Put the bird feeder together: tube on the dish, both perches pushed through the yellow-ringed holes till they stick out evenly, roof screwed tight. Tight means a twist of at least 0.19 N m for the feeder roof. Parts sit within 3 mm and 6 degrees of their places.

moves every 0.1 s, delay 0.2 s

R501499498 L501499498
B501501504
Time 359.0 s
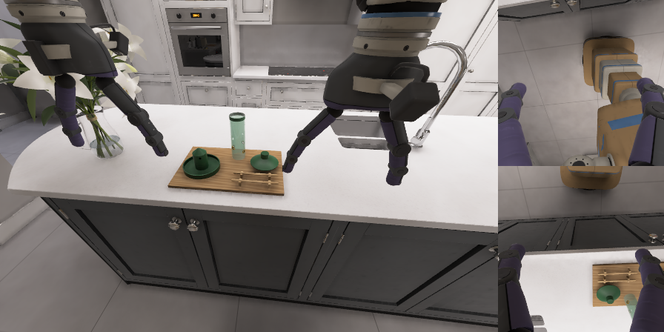C538 R534543302500600500402500518126t500426646i500574647e563480251 L450538311500600500598500482126t500575646i500426647e418476265

B504503513
B508506526
B512509540
B516511552
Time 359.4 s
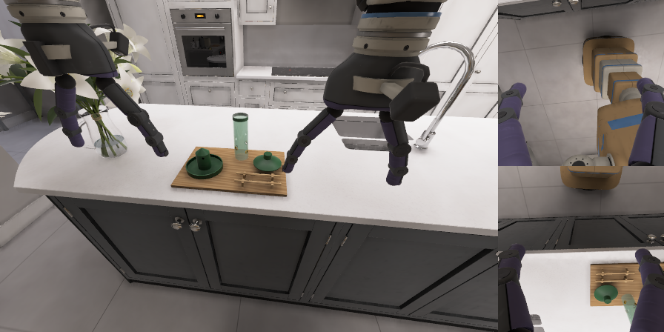C538 R534543302500600500402500518126t500426646i500574647e563480251 L450538311500600500598500482126t500575646i500426647e418476266

B518514562
B520516571
B522517576
B524518580
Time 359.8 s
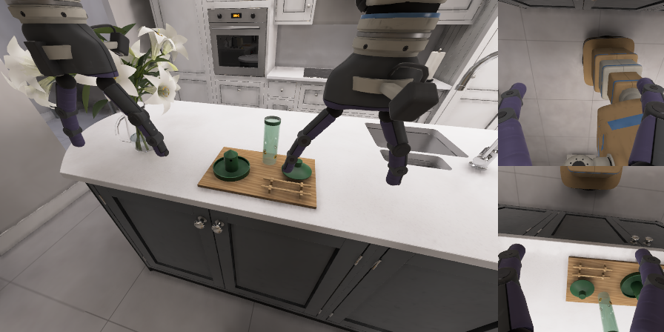C538 R534544302500600500402500518126t500426646i500574647e564480249 L450538311500600500598500482126t500575646i500426647e419476266

B523519579
B523518578
B522517574
B519515566
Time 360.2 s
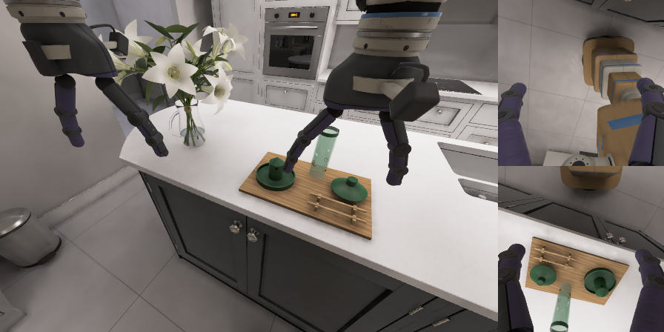C538 R534544302500600500402500518126t500426646i500574647e564480248 L450538311500600500598500482126t500575646i500426647e420476266

B516513556
B513510544
L502498498 B510507533
B506504519
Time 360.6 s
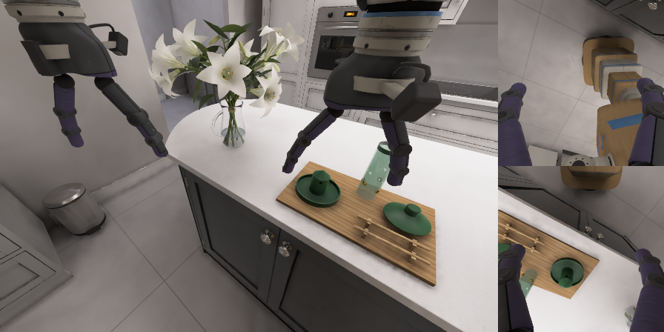C538 R534543302500600500402500518126t500426646i500574647e564480251 L450538311500600500598500482126t500575646i500426647e418476265

B505502507
B510503501
L501499499 B520506499
B529509499
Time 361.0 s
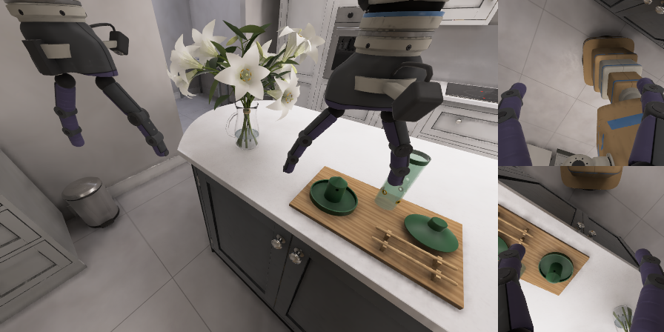C538 R534543302500600500402500518126t500426646i500574647e564480251 L450538311500600500598500482126t500575646i500426647e419476265

B535511499
B536511499
B533510499
B524507500
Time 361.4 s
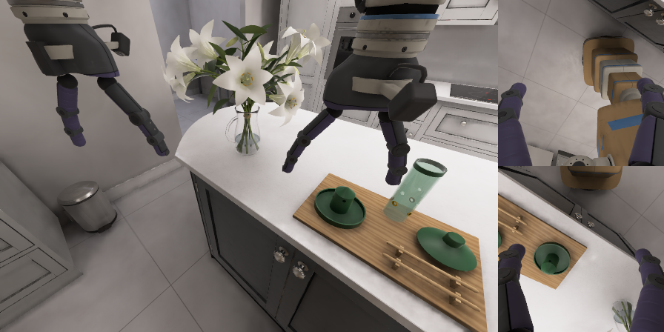C538 R534544302500600500402500518126t500426646i500574647e563480252 L450538312500600500598500482126t500575646i500426647e419476266

B513504500
hold
hold
hold
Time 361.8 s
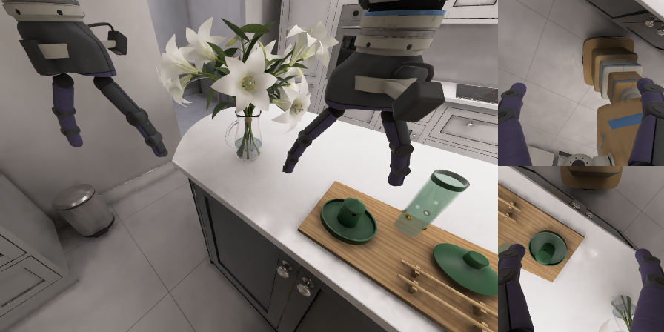C538 R534543301500600500402500518126t500426646i500574647e564480250 L450538310500600500598500482126t500575646i500426647e418476263

hold
hold
hold
hold
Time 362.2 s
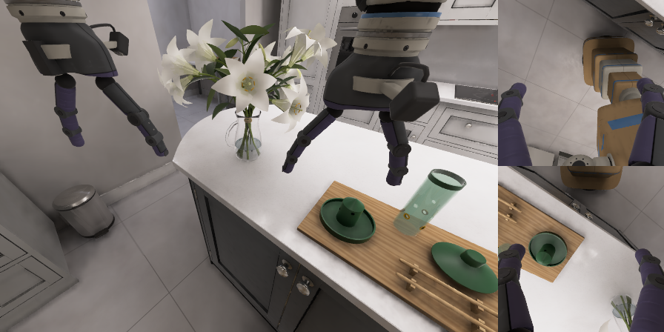C538 R534544302500600500402500518126t500426646i500574647e563480251 L450538311500600500598500482126t500575646i500426647e418476265

hold
R501497498 L501496499
R501492499e498495504 L501491499e502493502
R501485499e498489505 L501485498e500486502
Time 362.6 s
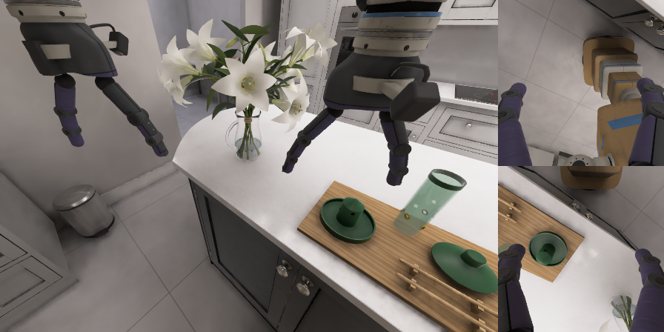C538 R534543302500600500402500518126t500426646i500574647e563480251 L450538311500600500598500482126t500575646i500426647e418476265

R501479499e498483505 L501479498e501480501
R500475498e494481502 L501475498e505478499
R500472498e490480500 L501471499e508476498
R501475498e493480501 L501474498e506477500
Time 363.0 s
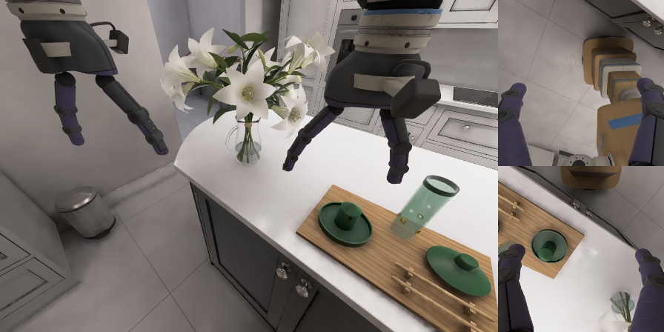C538 R534543302500600500402500518126t500426646i500574647e563482252 L450537311500600500598500482126t500575646i500426647e419477265

R501477498e497481503 L501477498e503479501
R501478498e498481503 L501478499e502479502
R501478499e497480502 L501477499e502478502
R501478498e497480502 L501477498e502479501
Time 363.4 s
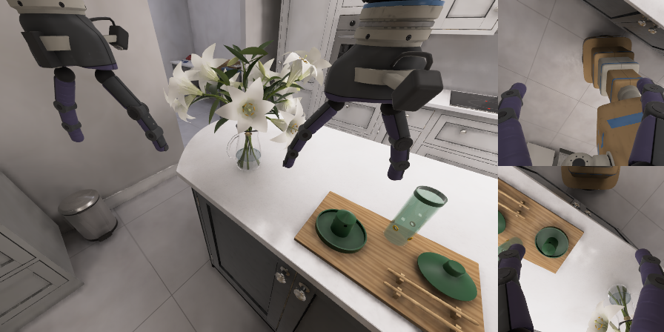C538 R534542303500600500402500518126t500426646i500574647e561483253 L450536312500600500598500482126t500575646i500426647e421476265

R501477498e497480502 L501476498e502478501
R501477498e498480502 L501477498e502478501
R501478498e498479502 L501478499e501479502
R501478498e498479501 L501477499e502479502
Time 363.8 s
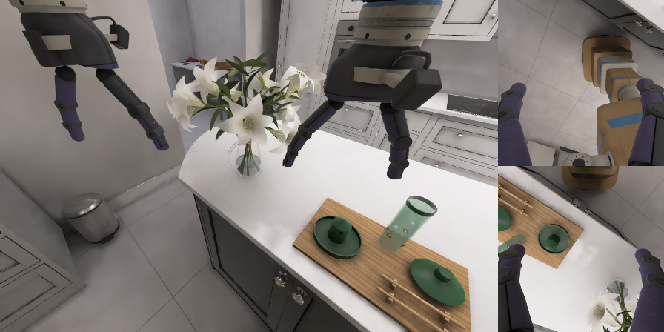C538 R534542303500600500402500518126t500426646i500574647e560483254 L450536312500600500598500482126t500575646i500426647e421476265

R501479498e499480502 L501478499e501480502
R501478499e499480501 L501478498e501479502
R501478499e499479501 L501478498e501479502
R501480498e501480502 L501479498e500479503
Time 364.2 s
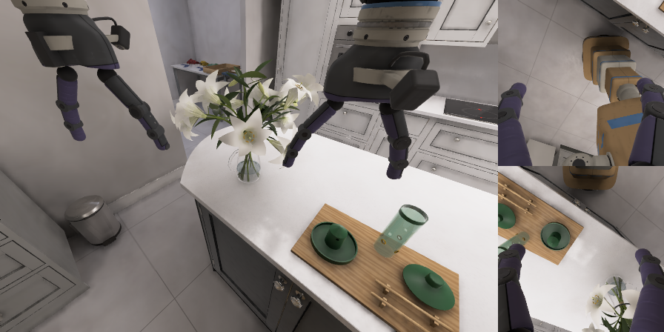C538 R534542303500600500402500518126t500426646i500574647e560482254 L450536313500600500598500482126t500575646i500426647e421475265

R502483498e506481505 L501482498e496481505
R502489498e506487505 L501489498e496487505
hold
hold
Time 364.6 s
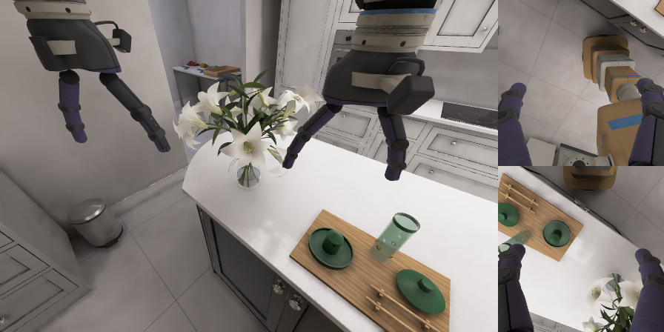C538 R534543304500600500402500518126t500426646i500574647e561483255 L450537313500600500598500482126t500575646i500426647e420477266

hold
hold
R506502499500499500500t500502500i500498500
R513507501500498500500t500512500i500488500e515499502
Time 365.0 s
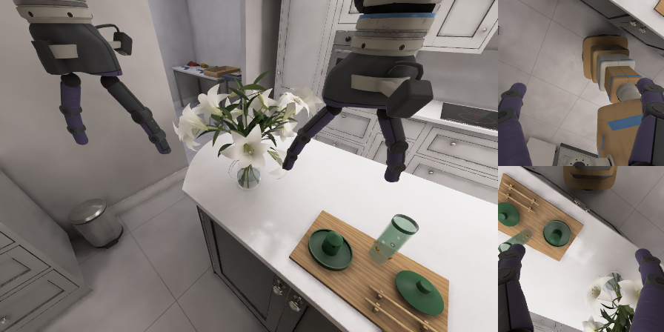C538 R535544304500600500402500518126t500426646i500574647e562482255 L450538313500600500598500482126t500575646i500426647e419476267

R524516504500496500500e528498501
R534523507500494500500t500510499i500489499e535501502
R543528509500492501500t500507499i500490499
R549532510501491501500t500506500i500489500
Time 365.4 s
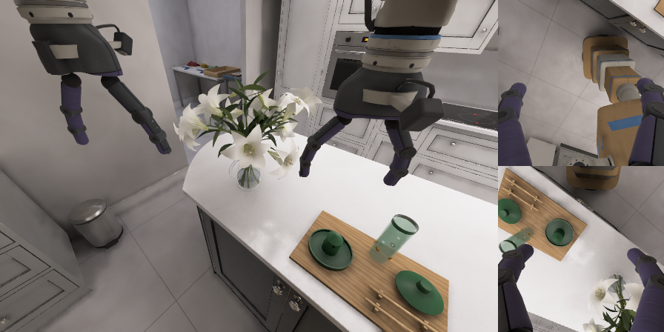C538 R541549306501600499401501514109t500437646i500562647e568482256 L450538313500600500598500482126t500575646i500426647e419476267

R551534511501491500500t500506500i500488500
R550534510501491499500t500506500i500494500
R549534510501491499500t500507500i500495500
R549533510500491500500t500508500i500496500
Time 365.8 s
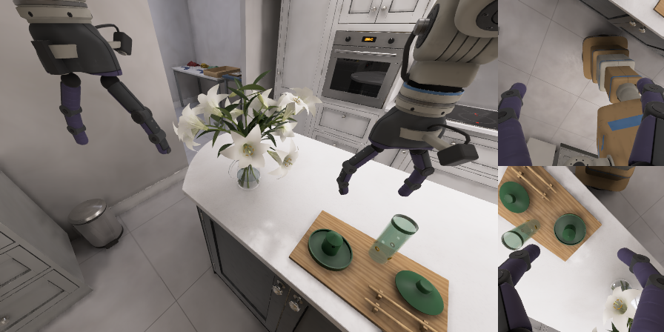C538 R560563311500600500400500502089t500444646i500550647e585486259 L450538313500600500598500482126t500575646i500426647e419476267

R550534511500491500500t500499500i500495500e530526513
R550534512501491500500t500508501i500481499e528528513
R548533511501492499500t500502500i500499500e524527511
R545531510501493499500t500504500e520527510
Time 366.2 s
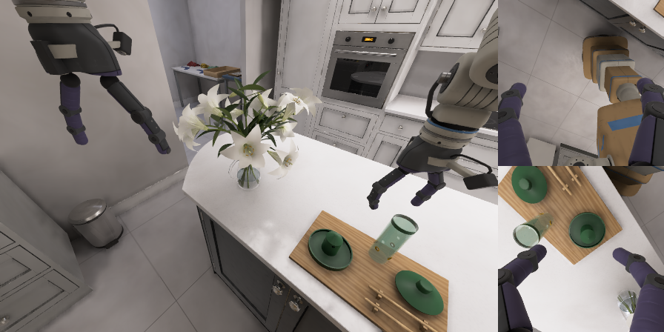C538 R581577316499600499401499489078t500450646i500545647e598494263 L450538313500600500598500482126t500575646i500426647e419476267

R541528509501495499500e516526510
R538526508501496499500e513526510
R533522507501497499500e510524509
R529519506501498499500
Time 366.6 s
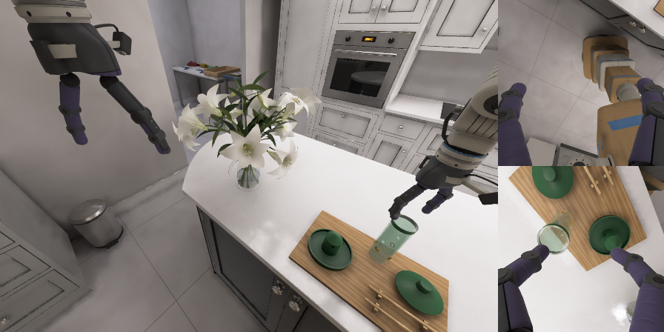C538 R599590320499600499402499480073t500454646i500544647e607505266 L450538313500600500598500482126t500575646i500426647e418476266

R520512504501498499500
R511506502
R504502501
hold
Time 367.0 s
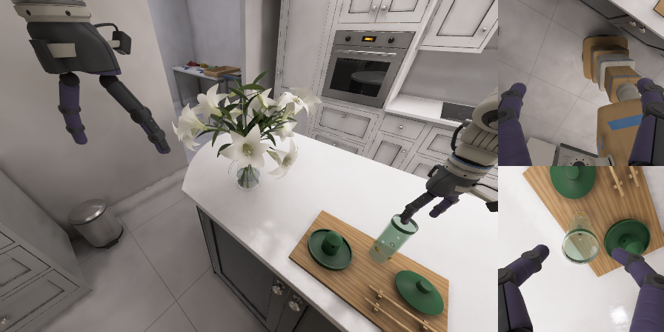C538 R609598323500600500403500476074t500454646i500544647e610512269 L450537312500600500598500482126t500575646i500426647e418476266

R499498499500500500500
hold
hold
R499499498
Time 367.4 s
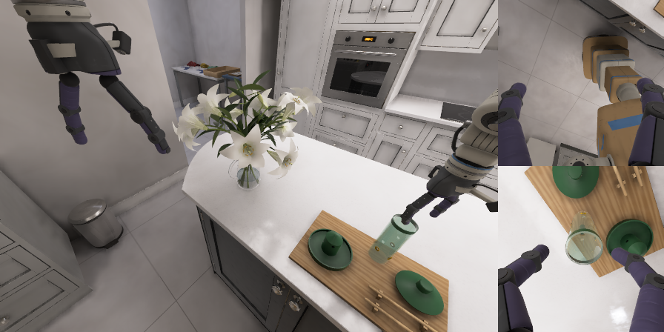C538 R610598323500600500403500476074t500454646i500544647e610513269 L450537312500600500598500482126t500575646i500426647e419476266

hold
R499500499
R498502500500499500500
R497506502500498500500
R495511504500497500500e496512509
R495516505500497500500e497518511
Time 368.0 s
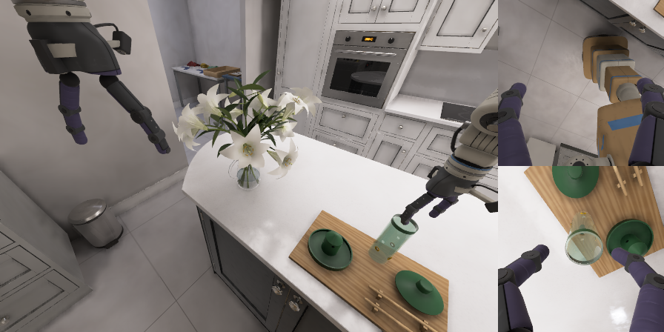C538 R610599324500600500403500476074t500454646i500544647e610514270 L450537313500600500598500482126t500575646i500426647e419476266

R495521504500497500500e498520510
R497523502
R498523500501498500500
R499518499
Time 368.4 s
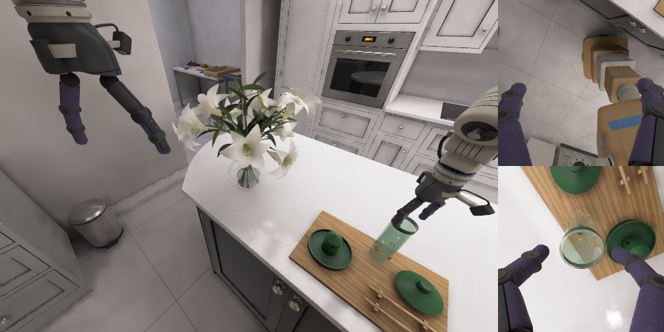C538 R609604326500600499404499472074t500454646i500545647e609519273 L450538313500600500598500482126t500575646i500426647e419476266

R499512499e501513504
R499506498e500511504
hold
hold
